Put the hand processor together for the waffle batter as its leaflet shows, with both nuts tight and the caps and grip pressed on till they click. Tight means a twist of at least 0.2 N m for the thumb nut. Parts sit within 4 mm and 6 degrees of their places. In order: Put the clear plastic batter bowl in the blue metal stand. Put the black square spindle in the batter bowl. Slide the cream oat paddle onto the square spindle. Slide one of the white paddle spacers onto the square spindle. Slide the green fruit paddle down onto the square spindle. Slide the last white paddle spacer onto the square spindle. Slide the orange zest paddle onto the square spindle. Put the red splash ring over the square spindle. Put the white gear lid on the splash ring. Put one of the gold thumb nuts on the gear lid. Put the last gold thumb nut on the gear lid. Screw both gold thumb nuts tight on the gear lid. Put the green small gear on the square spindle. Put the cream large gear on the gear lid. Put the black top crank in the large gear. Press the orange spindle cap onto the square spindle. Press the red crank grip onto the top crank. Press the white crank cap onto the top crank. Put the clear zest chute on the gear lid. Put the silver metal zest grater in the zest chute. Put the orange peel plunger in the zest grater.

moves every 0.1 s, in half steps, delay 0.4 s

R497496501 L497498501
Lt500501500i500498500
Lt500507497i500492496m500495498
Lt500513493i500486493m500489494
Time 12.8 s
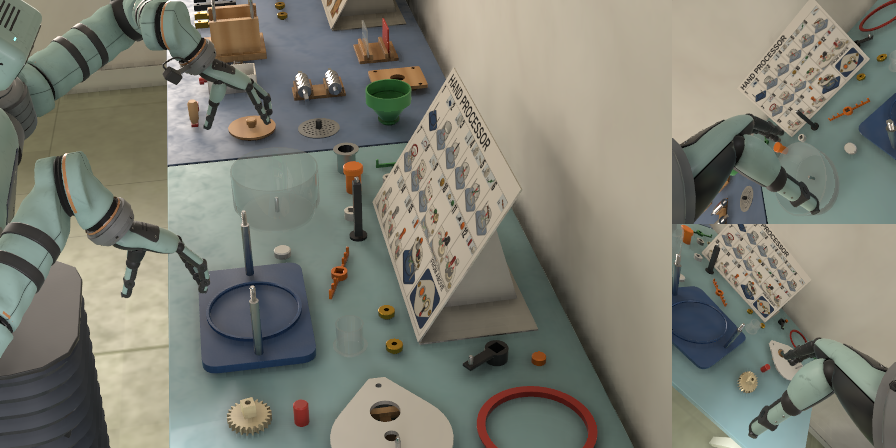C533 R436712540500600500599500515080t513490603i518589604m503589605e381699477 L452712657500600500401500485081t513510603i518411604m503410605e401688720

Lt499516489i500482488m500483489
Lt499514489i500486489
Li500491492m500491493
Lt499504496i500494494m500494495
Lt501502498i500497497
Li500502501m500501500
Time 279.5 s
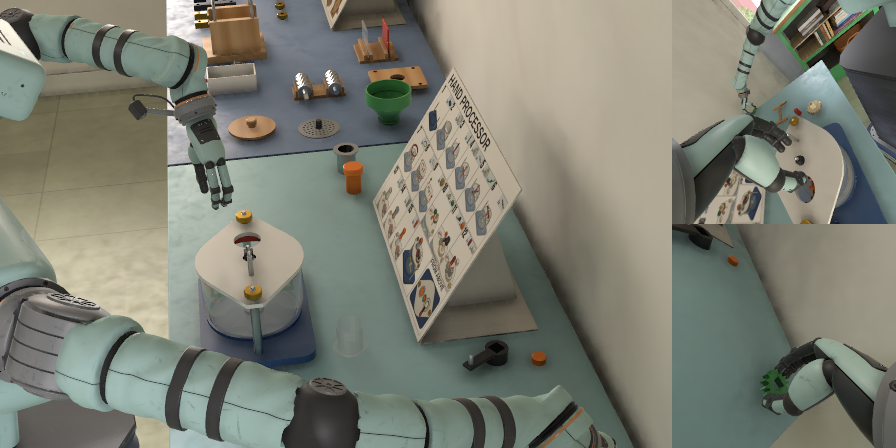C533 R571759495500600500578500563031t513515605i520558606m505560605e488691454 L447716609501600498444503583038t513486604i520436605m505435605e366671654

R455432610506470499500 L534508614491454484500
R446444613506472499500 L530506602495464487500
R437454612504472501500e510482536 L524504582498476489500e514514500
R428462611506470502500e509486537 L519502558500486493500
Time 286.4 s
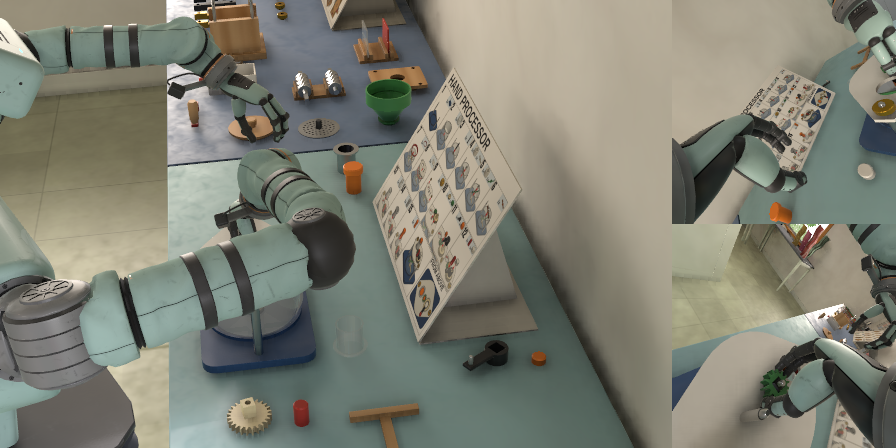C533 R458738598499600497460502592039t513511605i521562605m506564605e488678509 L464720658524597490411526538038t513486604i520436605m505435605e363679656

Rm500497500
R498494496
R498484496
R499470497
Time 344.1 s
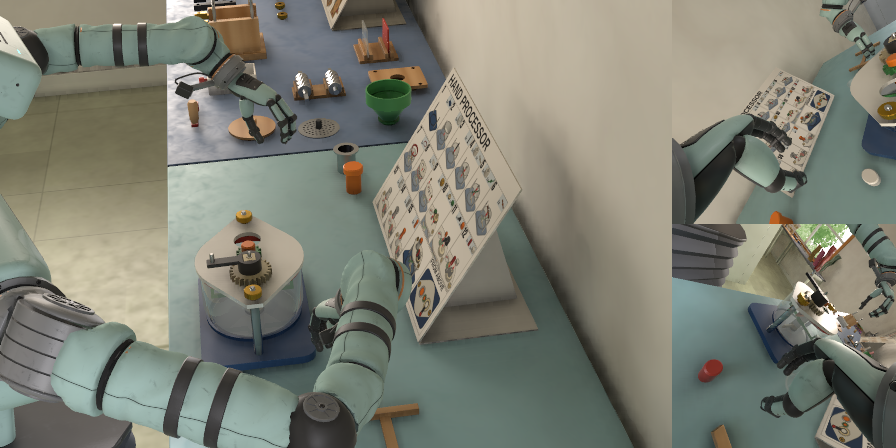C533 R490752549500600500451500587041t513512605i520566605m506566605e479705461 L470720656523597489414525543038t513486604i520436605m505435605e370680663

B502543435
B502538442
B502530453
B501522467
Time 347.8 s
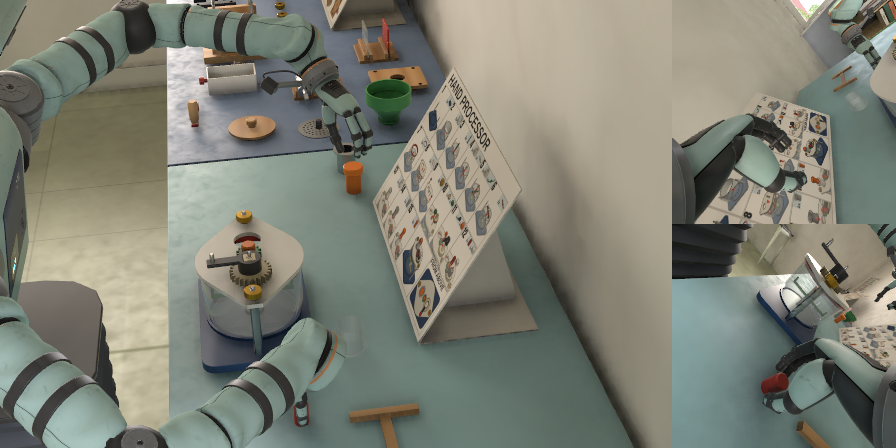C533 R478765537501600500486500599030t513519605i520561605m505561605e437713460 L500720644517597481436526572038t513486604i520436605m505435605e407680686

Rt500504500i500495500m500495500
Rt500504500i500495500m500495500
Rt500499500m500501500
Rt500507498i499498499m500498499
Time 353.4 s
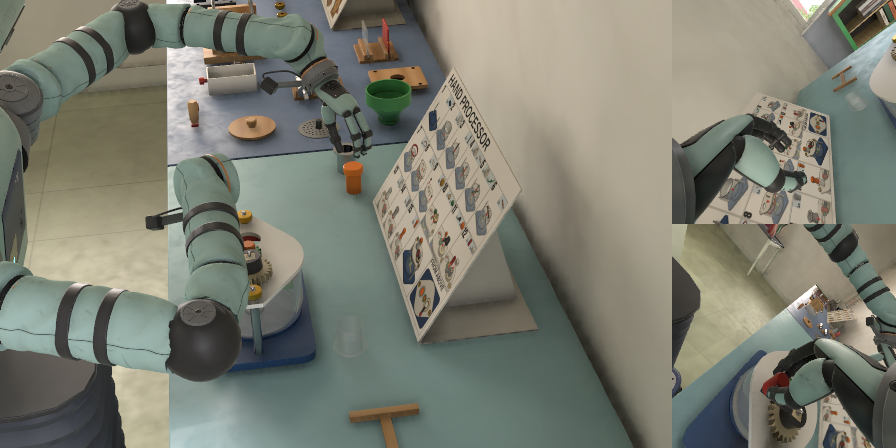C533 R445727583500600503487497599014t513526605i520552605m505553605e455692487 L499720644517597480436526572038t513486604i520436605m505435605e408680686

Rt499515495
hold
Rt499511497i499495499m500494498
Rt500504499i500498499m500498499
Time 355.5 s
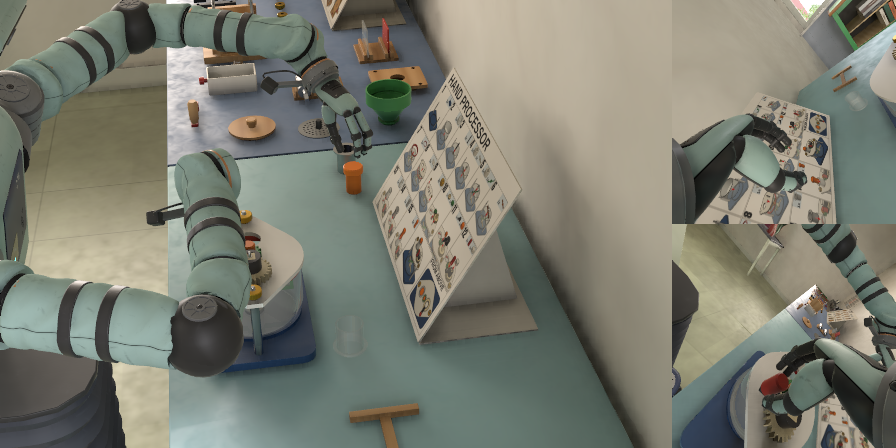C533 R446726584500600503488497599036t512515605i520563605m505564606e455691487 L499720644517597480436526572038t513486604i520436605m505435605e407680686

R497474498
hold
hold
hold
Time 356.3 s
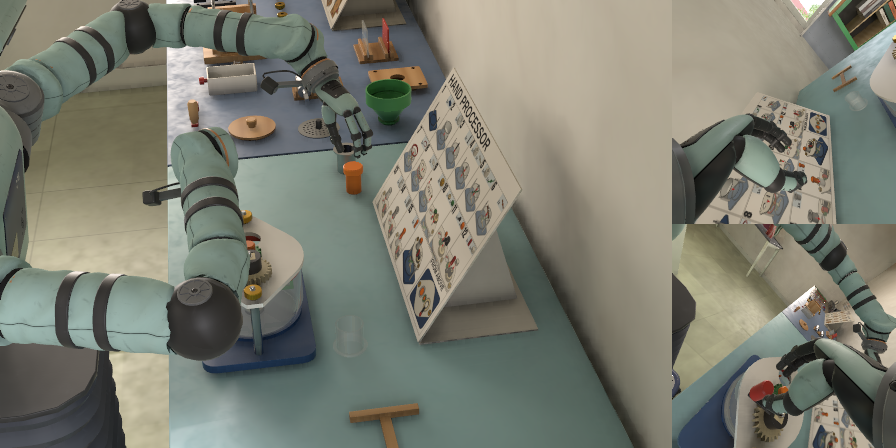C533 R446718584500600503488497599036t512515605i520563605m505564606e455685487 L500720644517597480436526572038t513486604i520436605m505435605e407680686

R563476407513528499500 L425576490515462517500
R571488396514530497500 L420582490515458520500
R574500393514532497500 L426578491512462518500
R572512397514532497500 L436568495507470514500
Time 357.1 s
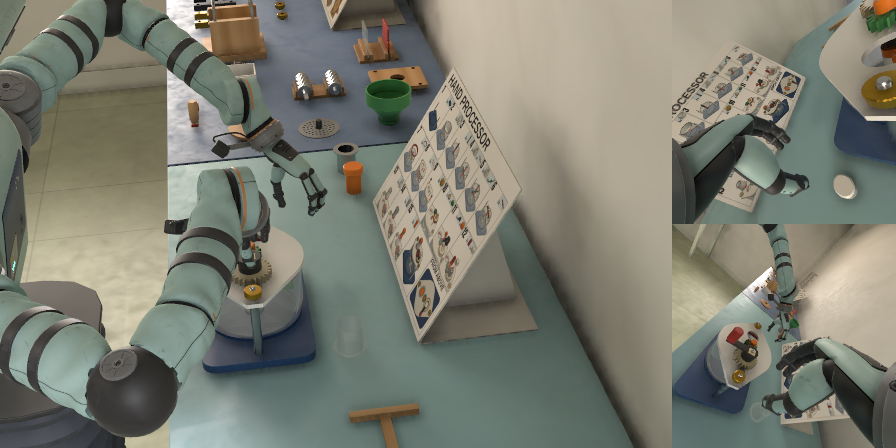C533 R470710551505598520525479595036t512515605i520563605m505564606e437685453 L473750642502600499409502541047t513491604i520431605m505430605e396675691

R503520492
R499506497
hold
hold
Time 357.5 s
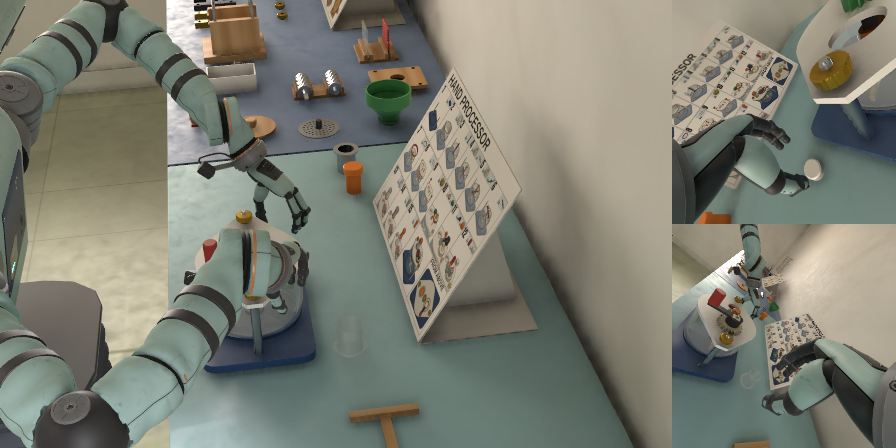C533 R478719540510596524537474589036t512515605i520563605m505564606e429689446 L468755642501600500407501537047t513491604i520431605m505430605e395677692

hold
hold
R497496501 L497498501
R498496503
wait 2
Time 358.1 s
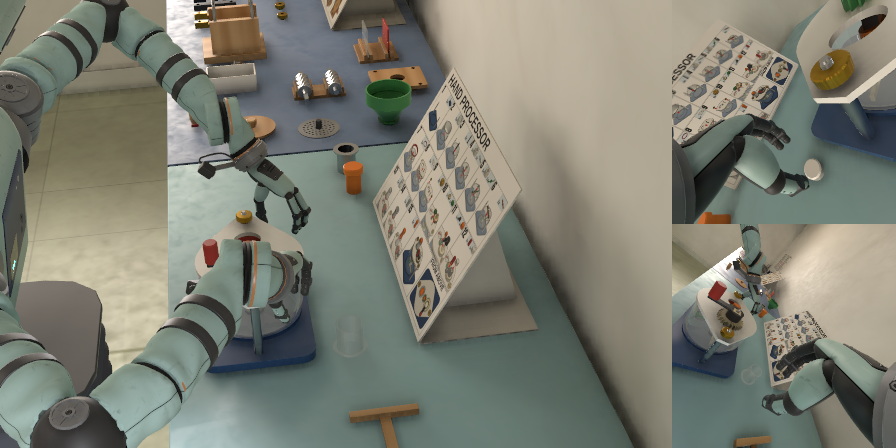C533 R478720540511597524538474589036t512515605i520563605m505564606e429690446 L468755642500600500407500537047t513491604i520431605m505430605e395677692

hold
L499520502
L498544503501500503500
R498498499 L498548503
L499542502
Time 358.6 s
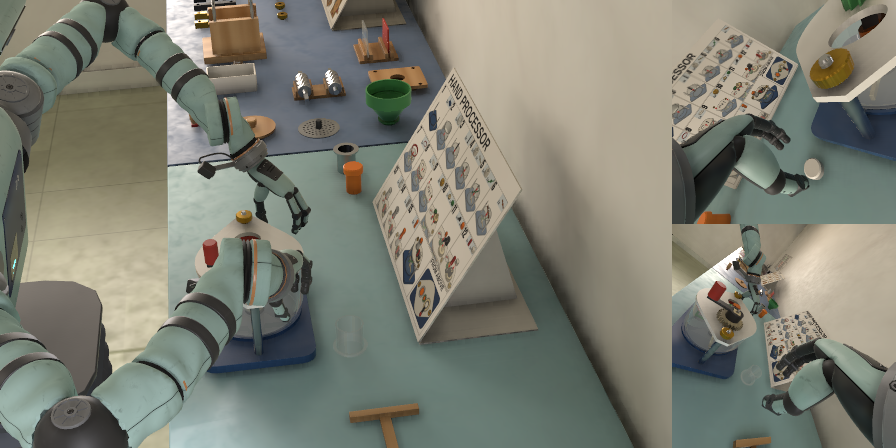C533 R478720540511597524538474589036t512515605i520563605m505564606e429690446 L468755642500600500407500537047t513491604i520431605m505430605e395677692

L498532499
L498522499
L498510499
hold
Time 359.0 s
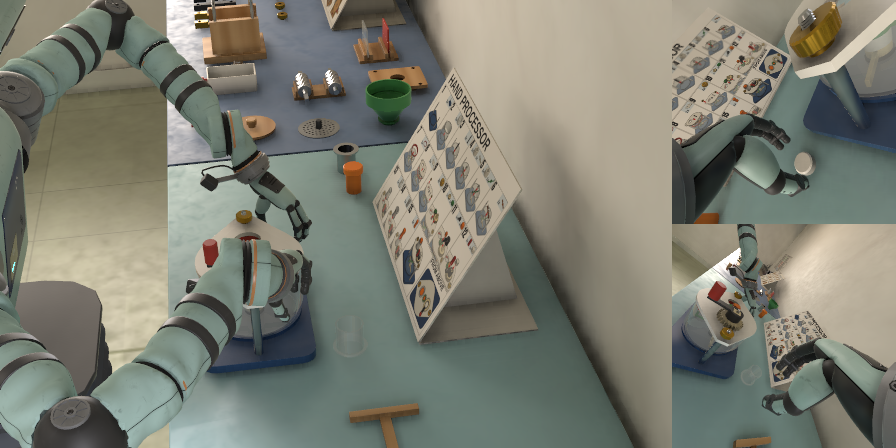C533 R478720540511597524538474589036t512515605i520563605m505564606e429690446 L468763643499600500407499537047t513491604i520431605m505430605e397681691

L497498501
hold
Lt500496500i500503500m500503500
L498498499t500494500i500505500m500505500
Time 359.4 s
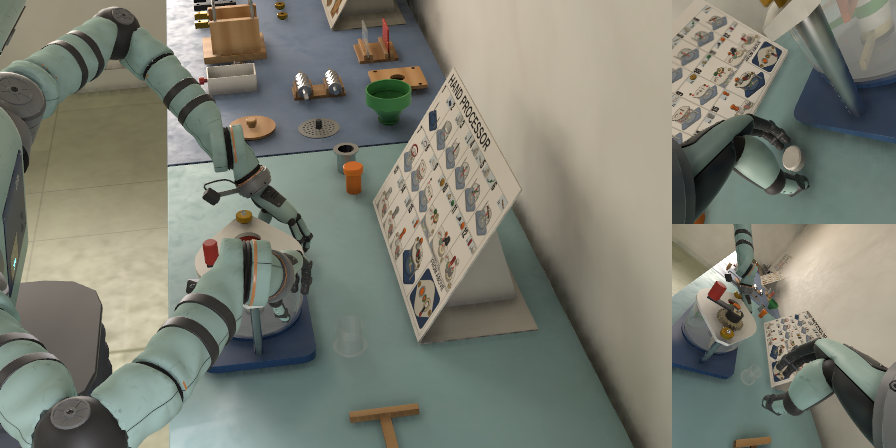C533 R478720540511597524538474589036t512515605i520563605m505564606e429690446 L468769643499600500407499537047t513491604i520431605m505431605e398685691

Li500505500m500505500e507496497
Lt500495500i500505500m500505500
Lt500496500i500505500m500505500
Lt499496500i500505500m500505500
Lt499496500i500505500m500505500
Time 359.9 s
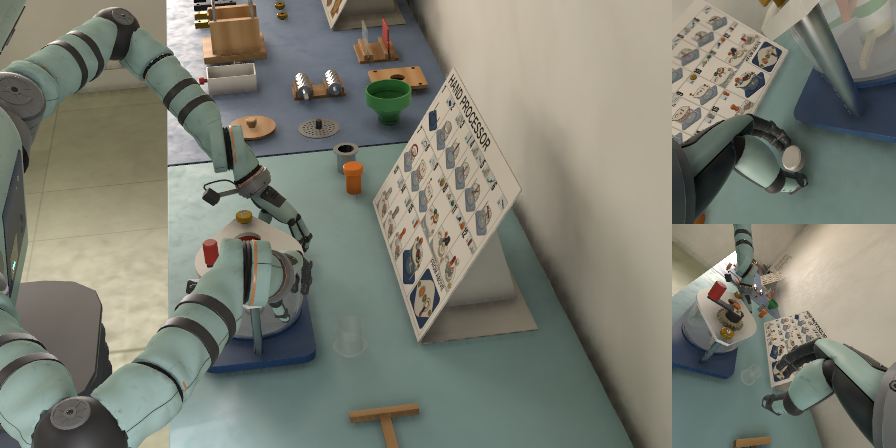C533 R478720540511597524538474589036t512515605i520563605m505564606e429690446 L468769643499600500407499537039t513486604i520435605m505434605e399685691

Lt500496500i500505500m500505500
Lt500496500i500505500m500505500
Lt500501500i499500500m500505500
Lm500505500
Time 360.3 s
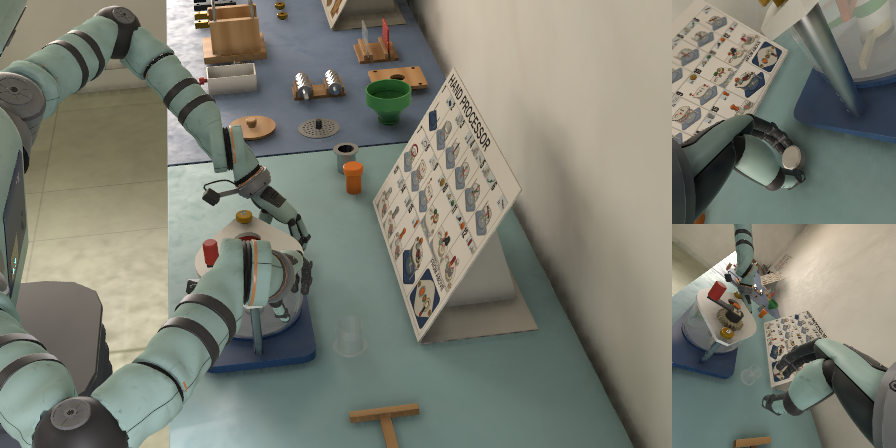C533 R478720540511597524538474589036t512515605i520563605m505564606e429690446 L468769643499600500407499537029t513482605i520441605m505440605e399684691

Lt500496499i499503499m500501499
Lt501490498i500505499m500501499
Lt501489498i500505499m500501499
Li500505499m500503499
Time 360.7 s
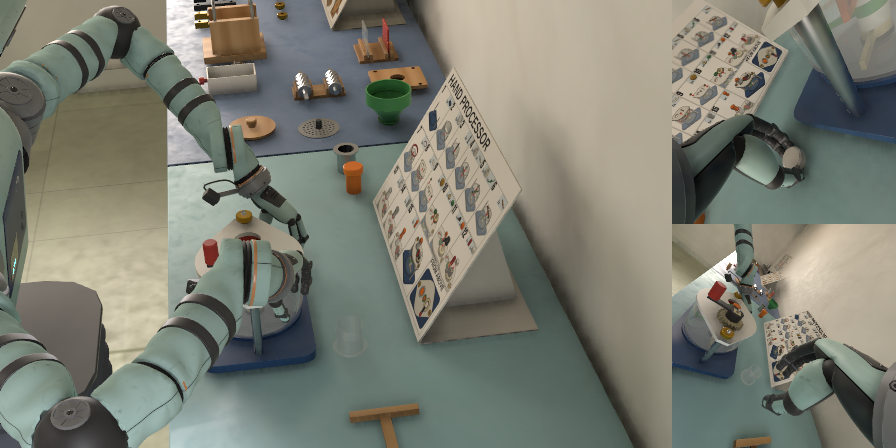C533 R478720540511597524538474589036t512515605i520563605m505564606e429690446 L468769643499600500407499537026t512483605i520442606m505445606e399684691

hold
Li499506499
hold
hold
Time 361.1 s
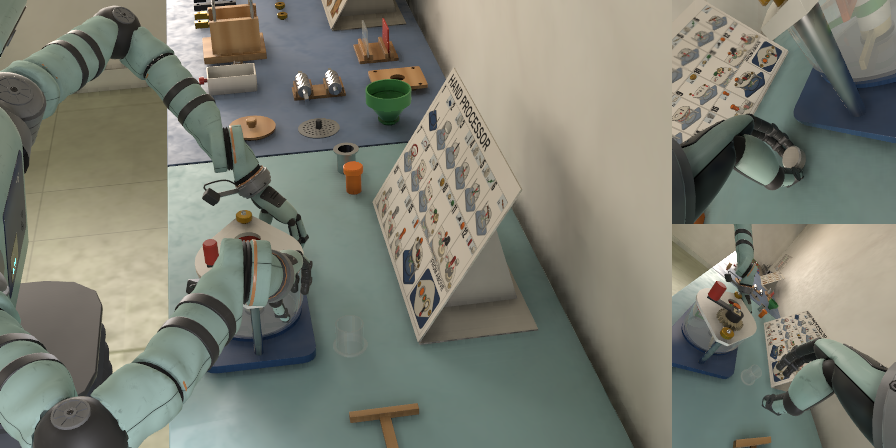C533 R478720540511597524538474589036t512515605i520563605m505564606e429690446 L468769643499600500407499537024t512480604i520443605m506444605e399684691

Lt501491498
L498494499t501490498
L498474499
L498448499500502500500i499507498m500504499
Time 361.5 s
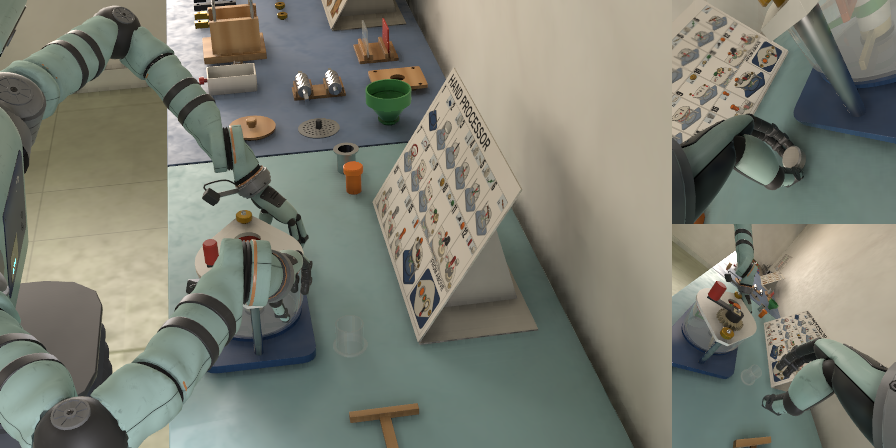C533 R478720540511597524538474589036t512515605i520563605m505564606e429690446 L468769643499600500407499537024t512480604i520443606m506445605e399684691

L497424498500508500500
L497404493500514500500t502489498
L495384482500526500500
L494372467500540500500
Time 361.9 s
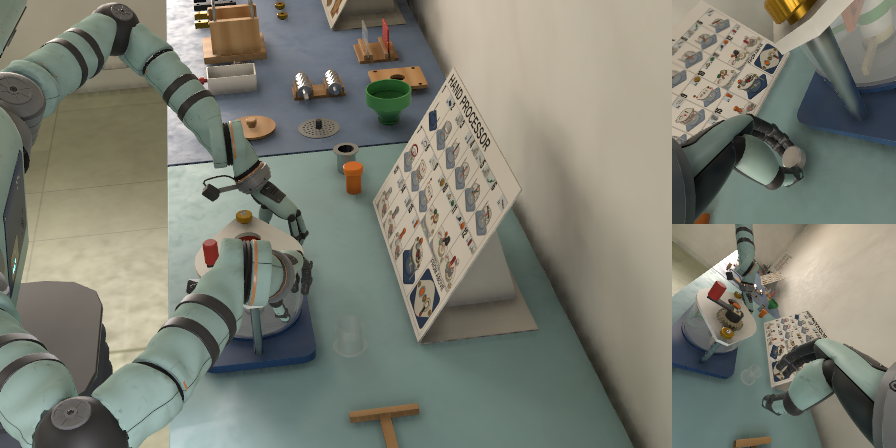C533 R478720540511597524538474589036t512515605i520563605m505564606e429690446 L469763643499600500407499538023t512480604i520443606m506445605e397681691

L489374444499554502500
L487384423499564502500
L485404401499566502500
L483426382499564502500e568482464
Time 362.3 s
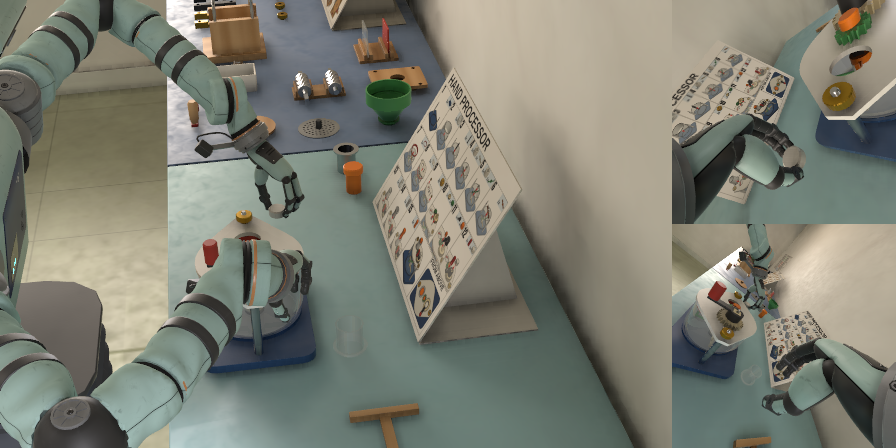C533 R478720540511597524538474589036t512515605i520563605m505564606e429690446 L468739639500600501416499555023t513480605i520443605m506445605e392669691

L479450370499546502500e573478456
L477474366500526500500
L477498373498512499500
L480518390
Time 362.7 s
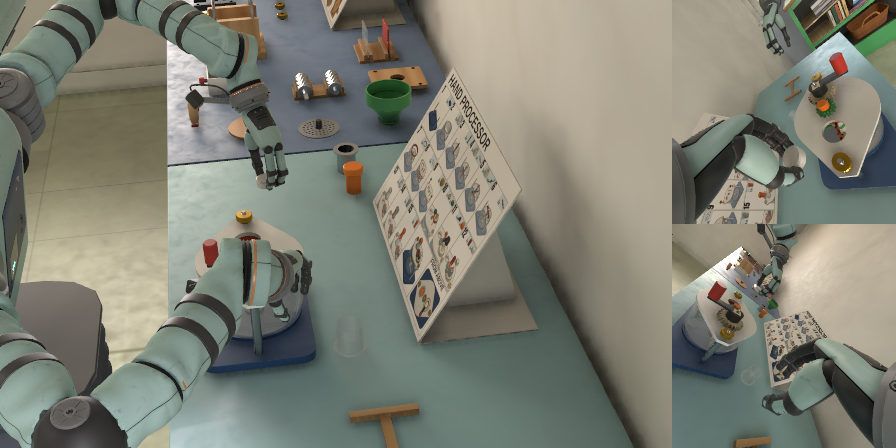C533 R478720540511597524538474589036t512515605i520563605m505564606e429690446 L465718619500600501451499587023t513480605i520443605m506445605e401664686

L485530425
L491534460
L493522486
hold
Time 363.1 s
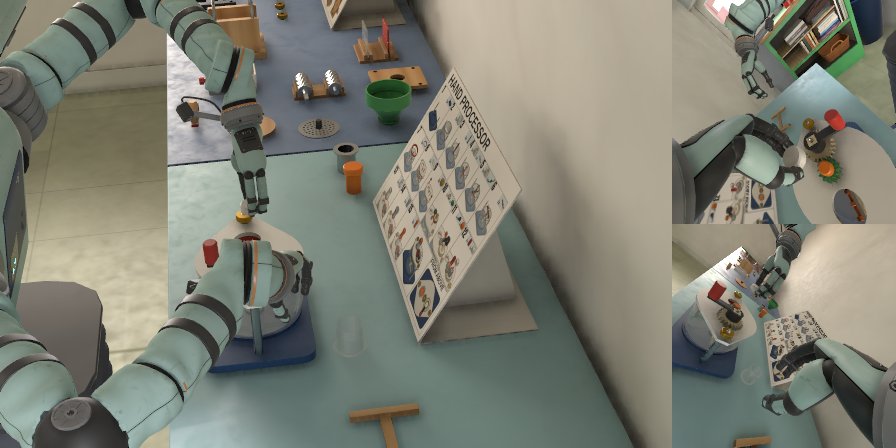C533 R478720540511597524538474589036t512515605i520563605m505564606e429690446 L461718592500600501462499593023t513480605i520443605m506445605e416660675

L497500501
hold
hold
L501508498497500501500
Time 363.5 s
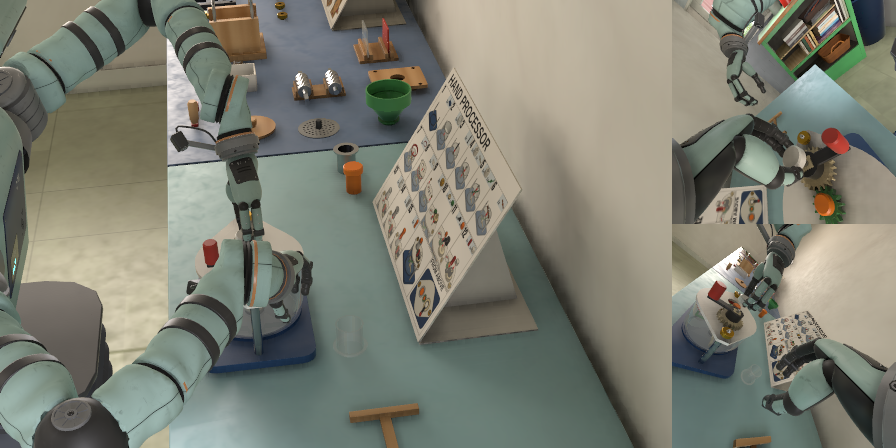C533 R478720540511597524538474589036t512515605i520563605m505564606e429690446 L460723586500600501462499593023t513480605i520443605m506445605e420662672

L504520498496500499500
L503518499496500499500e506512499
L500510500
L497506501
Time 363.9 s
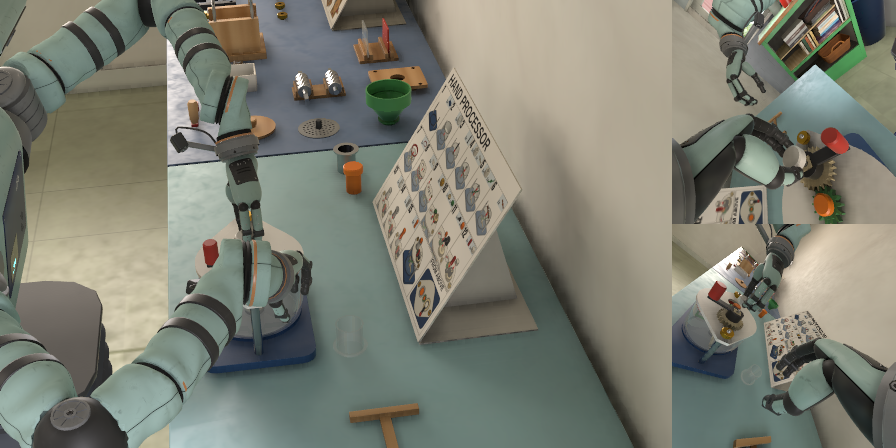C533 R478720540511597524538474589036t512515605i520563605m505564606e429690446 L460724586500600500462500593023t513480605i520443605m506445605e420663671

L497508501
L497508501
L497506501
hold
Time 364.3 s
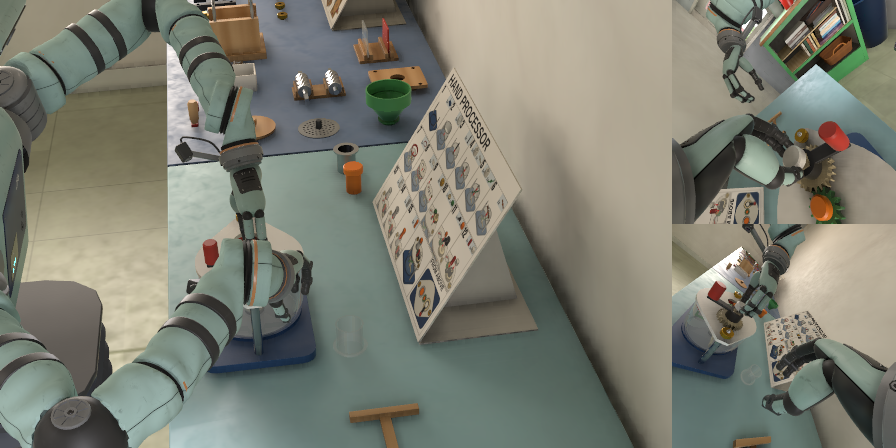C533 R478720540511597524538474589036t512515605i520563605m505564606e429690446 L461727586500600498462502593023t513480605i520443605m506445605e421665671

hold
hold
hold
L497498501t502482495i499511497m499506497
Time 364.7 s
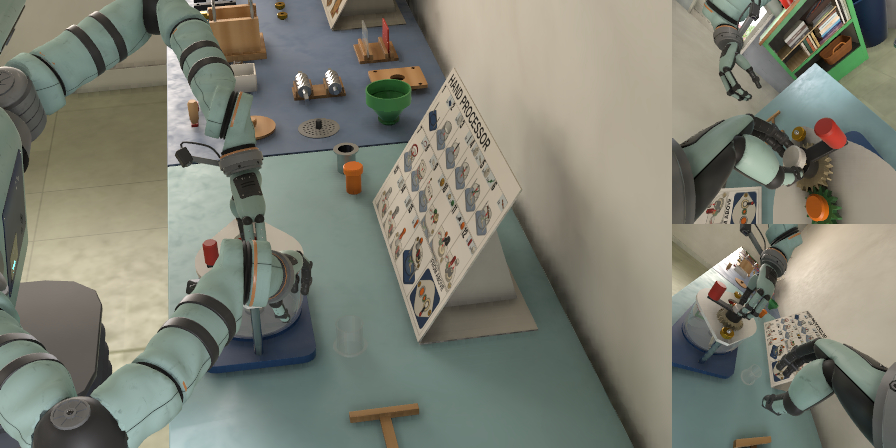C533 R478720540511597524538474589036t512515605i520563605m505564606e429690446 L461729586500600498462502593023t513480605i520443605m506445605e422665671

L497500501498500499500t503474490i498515495m499510495
L497502501t503473490
L497502501t503473490i497516495m500510496
L498504499
L498506499
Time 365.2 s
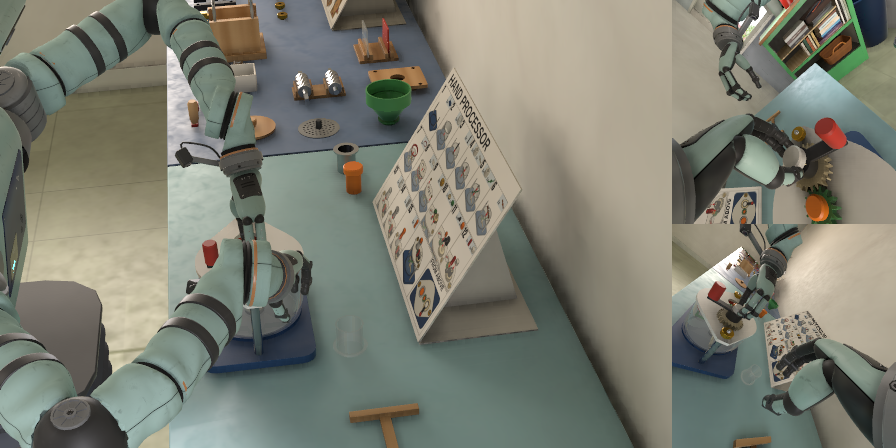C533 R478720540511597524538474589036t512515605i520563605m505564606e429690446 L461729586500600498462502593022t513479604i520443605m505446605e421666672

L497508501
L497510501
L498510499
L498510499
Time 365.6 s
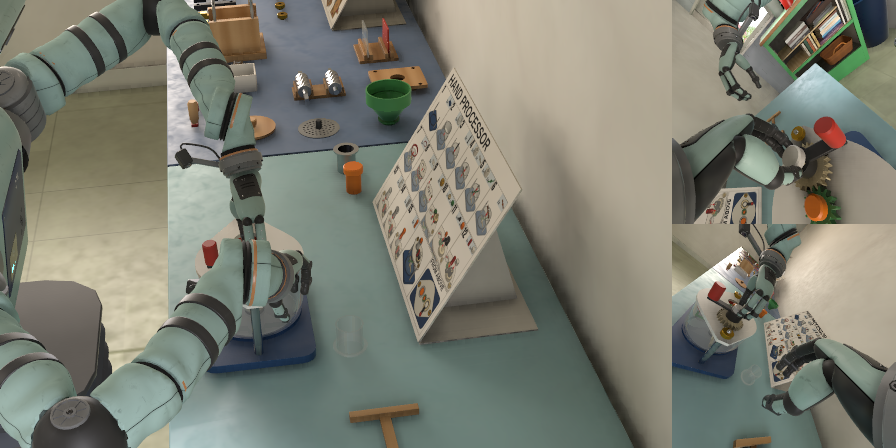C533 R478720540511597524538474589036t512515605i520563605m505564606e429690446 L461730586500600497462503593021t512479604i519444605m505446604e422666672

hold
hold
L500506500
L498502499
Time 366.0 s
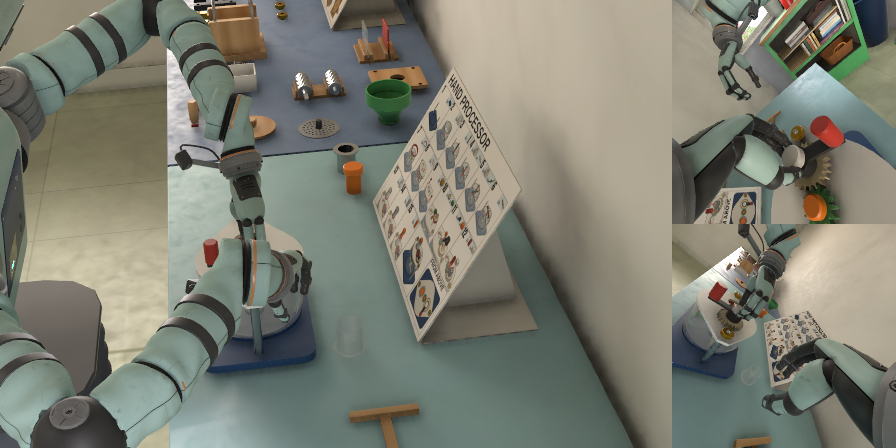C533 R478720540511597524538474589036t512515605i520563605m505564606e429690446 L461730586501600497462503593021t512479604i519444605m506446604e422666672

L498500499
L498496499
L498494499
L498494499
hold
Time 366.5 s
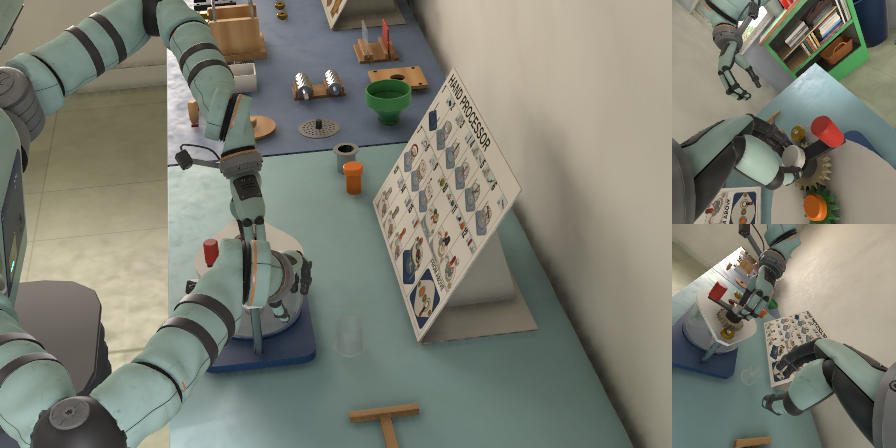C533 R478720540511597524538474589036t512515605i520563605m505564606e429690446 L461730586500600497462503593021t512479604i519444605m506446604e422666672

hold
L498494499t502486496i499509498m500505498
Lt500501500i500501500m500501500
Li500499500m500499500
Lt500501500i500498500m500498500
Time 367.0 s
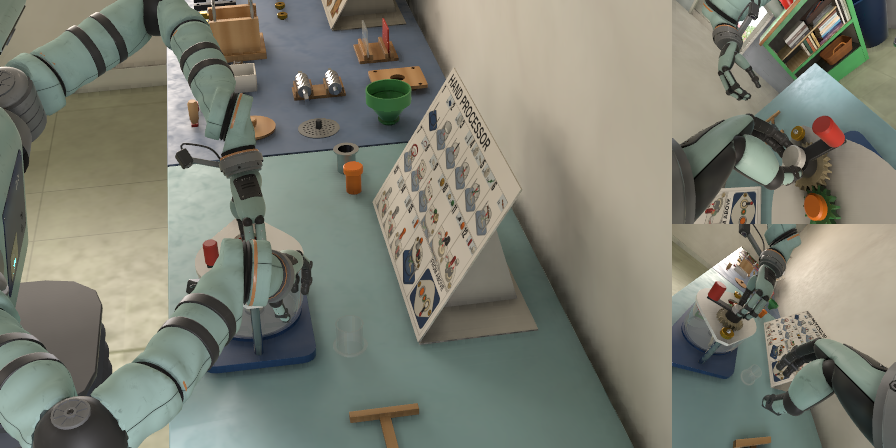C533 R478720540511597524538474589036t512515605i520563605m505564606e429690446 L461730586500600497462503593021t512479604i519443605m506446605e422666672

Lt500501500i500498500m500497500
Lt500501500i500497500m500497500
Lt500507500i500492500m500491500
Lm500491500
Lt501505500
hold
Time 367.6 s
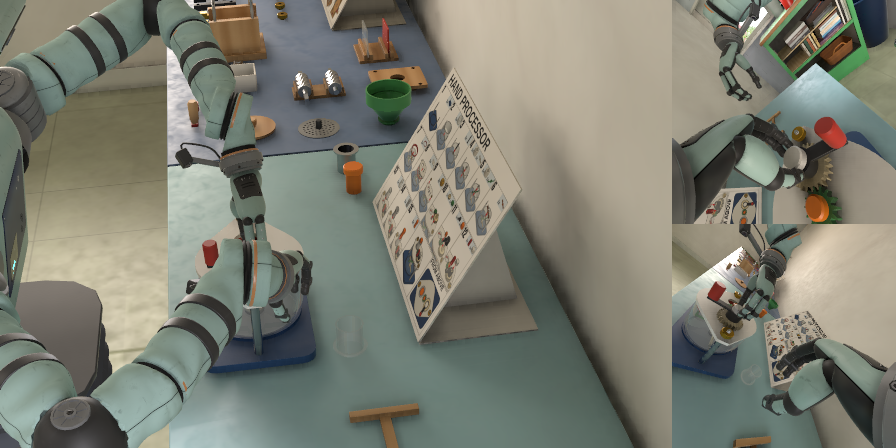C533 R478720540511597524538474589036t512515605i520563605m505564606e429690446 L461729586500600497462503593027t512482605i520441606m506443605e421666672

hold
hold
hold
L497496501t500499500
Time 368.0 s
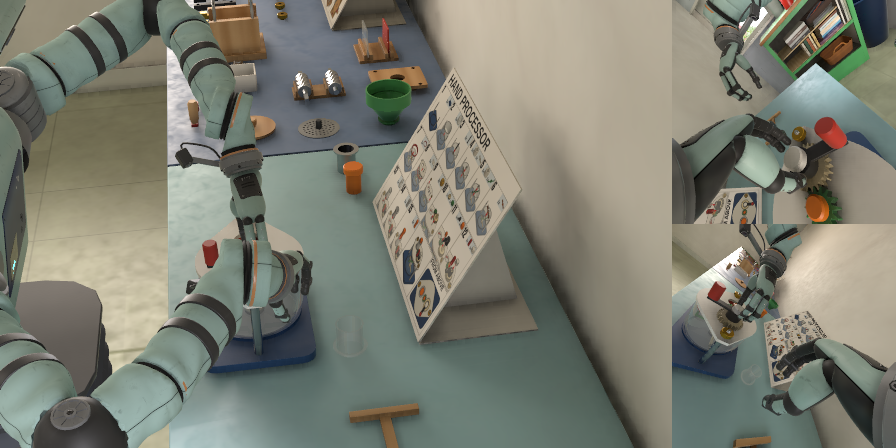C533 R478720540511597524538474589036t512515605i520563605m505564606e429690446 L461729586500600497462503593042t513488605i520433606m506434605e421666672

L497486501
L497468501
L497454501
L497448501
L497460501
L497480501
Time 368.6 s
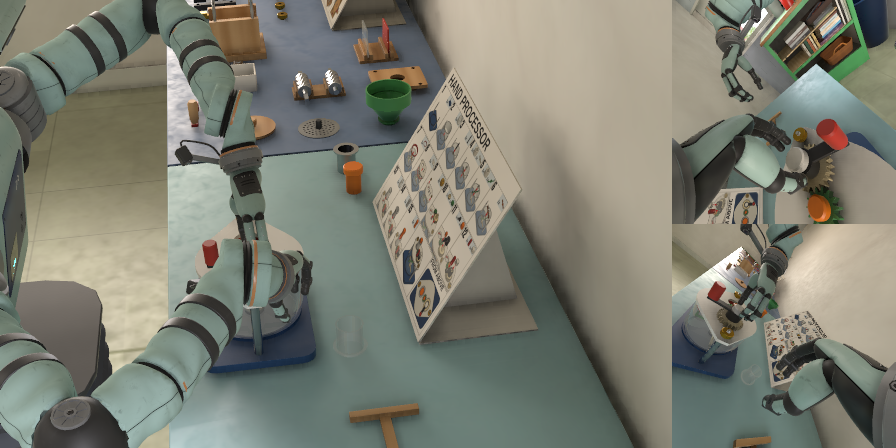C533 R478720540511597524538474589036t512515605i520563605m505564606e429690446 L461726586500600497462503593042t513488605i520433606m506434605e421664672

hold
hold
hold
hold
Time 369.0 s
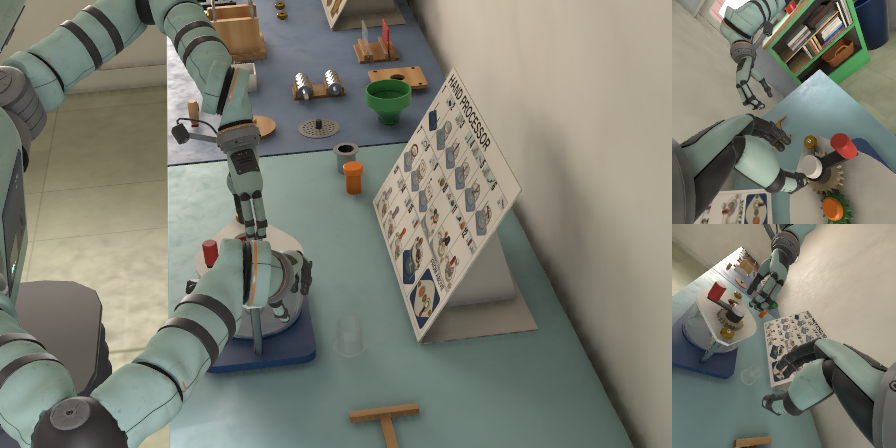C533 R478720540511597524538474589036t512515605i520563605m505564606e429690446 L461718586500600497462503593041t513488605i520433606m506434605e419661672

L523498494501506498500t500503500i500498500m500497500
L552502487503514499500t500508500i500492500m500492500
L581510477502518501500t500510500i500490500m500490500
L603520473501518498500e561544435
L611544471501518498500
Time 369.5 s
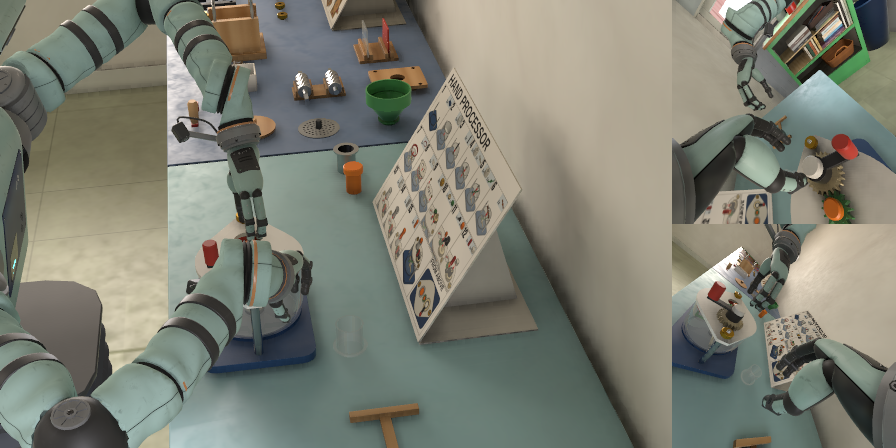C533 R478720540511597524538474589036t512515605i520563605m505564606e429690446 L463718585501600497464503593042t513488605i520433606m506433605e421662671

L606566472503518499500
L577588479502514497500
L544598489501510496500
L519582496
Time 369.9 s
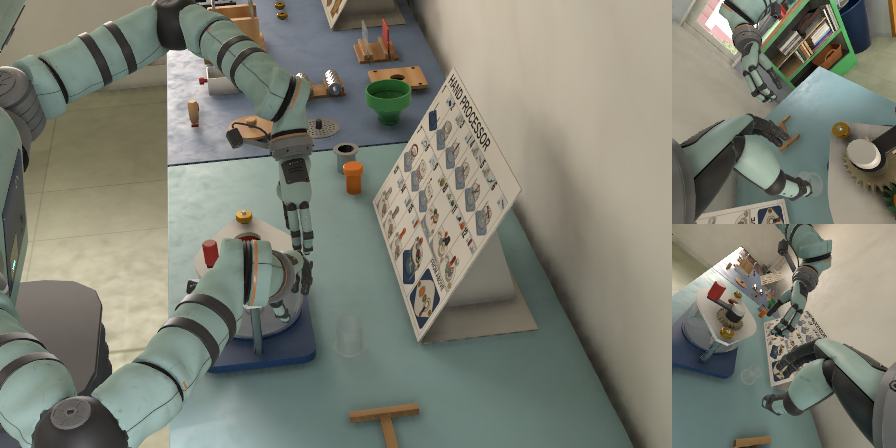C533 R478720540511597524538474589036t512515605i520563605m505564606e429689446 L485724580499600499478501598061t513497605i520423606m506424605e434672657

L506556502
L499528502e503514492
L497506501501500498500
hold
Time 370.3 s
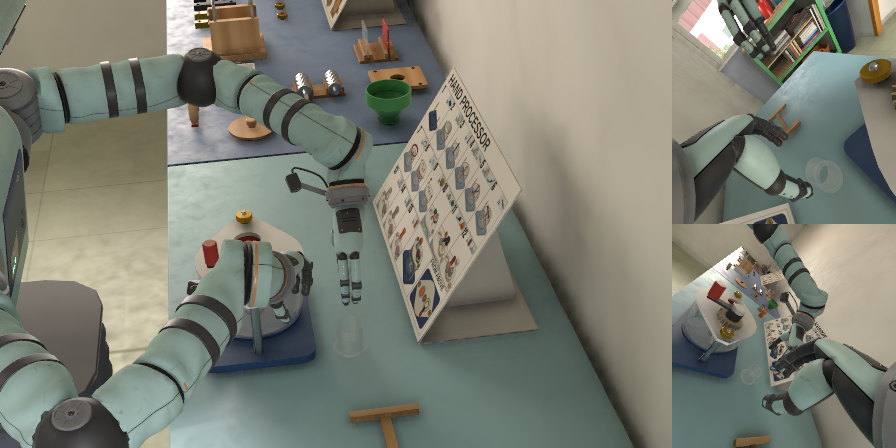C533 R478720540511597524538474589036t512515605i520563605m505564606e429689446 L497744576499600500486500599062t513498605i520423606m506423605e440689645

hold
hold
hold
L498498503
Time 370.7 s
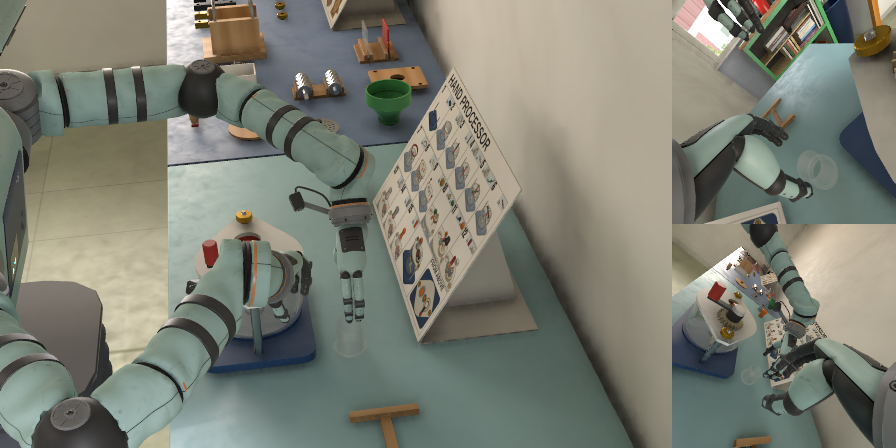C533 R478720540511597524538474589036t512515605i520563605m505564606e429690446 L497748576500600500486500599062t513498605i520423606m506423605e440690644

L498496503
L496496502
hold
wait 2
L496520502
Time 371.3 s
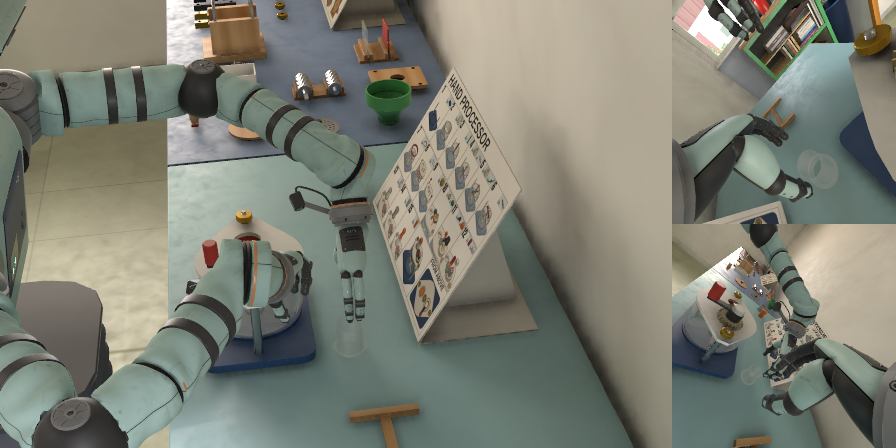C533 R478720540511597524538474589036t512515605i520563605m505564606e429690446 L497748577500600500486500599062t513498605i520423606m506423605e440690644

L496542502
L496546502501498498500
L496542502
L497534501
L497522501
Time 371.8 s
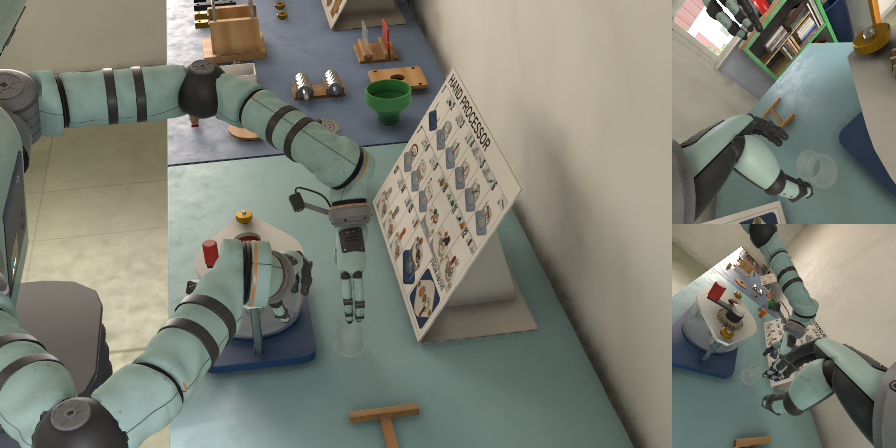C533 R478720540511597524538474589036t512515605i520563605m505564606e429690446 L497750577500600500486500599062t513498605i520423606m506423605e440691644

L496510502
hold
hold
Lt500498500i500501500m500503500
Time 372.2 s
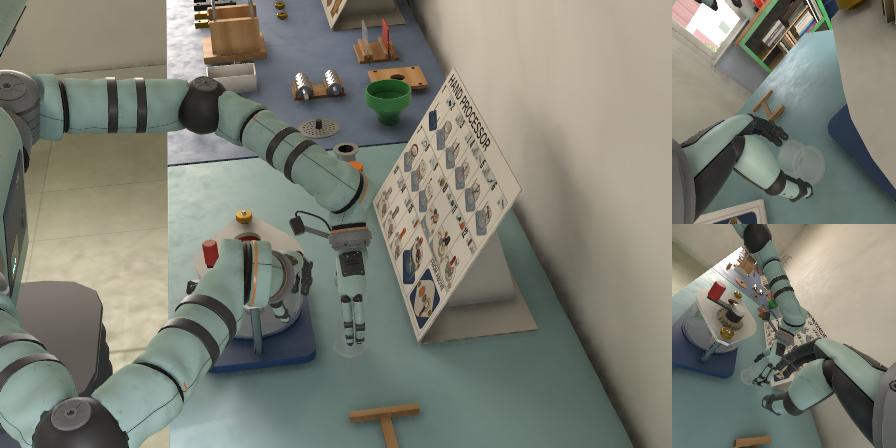C533 R478720540511597524538474589036t512515605i520563605m505564606e429690446 L497760577500600501485499599062t513498605i520423606m506423605e440697643

Lt500495500i500503500m500505500
hold
L497498501t500496500i500503500m500505500
Lt500496500i500503500m500505500
Lt500496500i500503500m500505500
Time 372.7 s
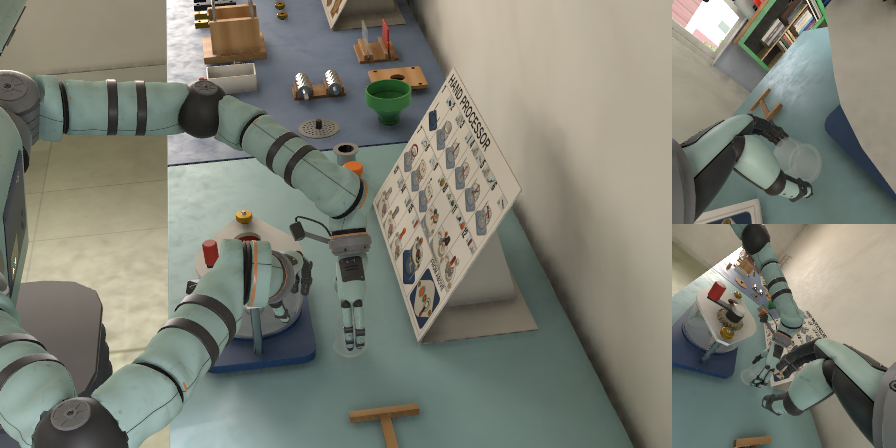C533 R478720540511597524538474589036t512515605i520563605m505564606e429690446 L497761577500600501485499599058t513496605i520424606m506426605e440699643

Lt500496500i500503500m500505500
Lt500496500i500504500m500505500
Lt500496500m500505500
Lt500496500i500504500m500505500
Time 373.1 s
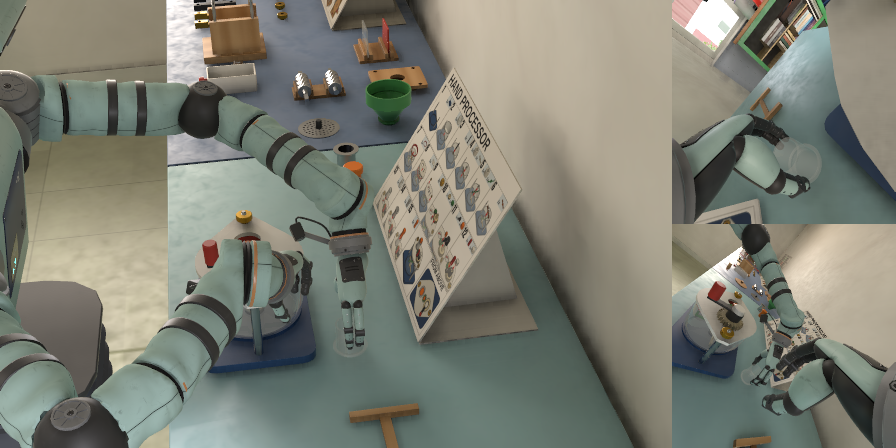C533 R478720540511597524538474589036t512515605i520563605m505564606e429690446 L497761577500600501485499599050t513492605i520428606m506431605e440699642

Lt500501500i500505500m499500500
Li500505500m500499500
L496492502i500506500
L497474501t500498500i500501500m500502500
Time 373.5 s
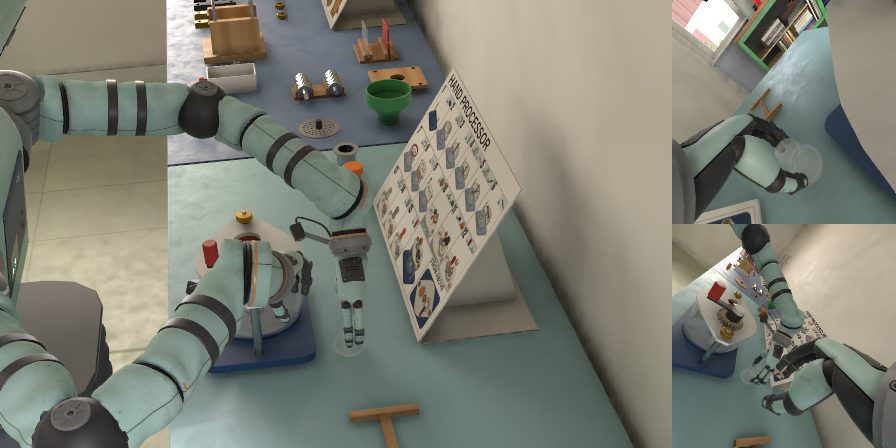C533 R478720540511597524538474589036t512515605i520563605m505564606e429690446 L497761577500600501485499599041t513488605i520432606m506436606e440699642

L499454502t500492499i500502499m500504499
L495436504t501486498i500504499m500506498e503462509
L492418504t501486498i500506499m500506498e501450513
L484400513i499507499m500507498e495442525
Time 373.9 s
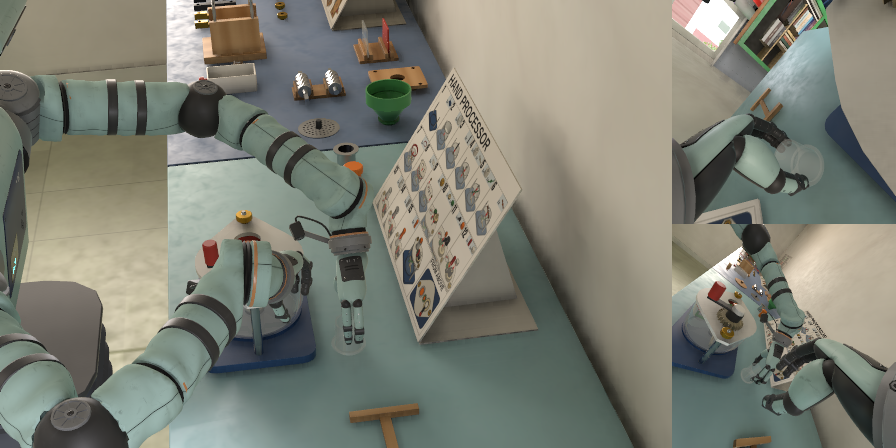C533 R478720540511597524538474589036t512515605i520563605m505564606e429690446 L497759577500600501485499599041t513490605i520437606m505436606e440697643

L473388525e486434539
L454392539e476438554
R496496502500500500500 L438404552e461442568
L424424567e446450580
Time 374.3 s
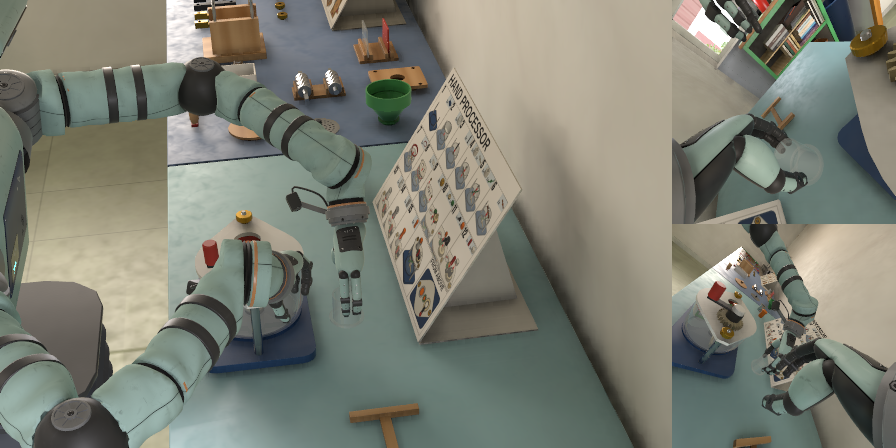C533 R478720540511596524538474589036t512515605i520563605m505564606e429690446 L496742578501600501485499599038t513487604i520436605m506437605e439686648

L414446577496502502500e435468586
L408470583493502503500e418482592
L405490583492502502500
L414508574492502502500
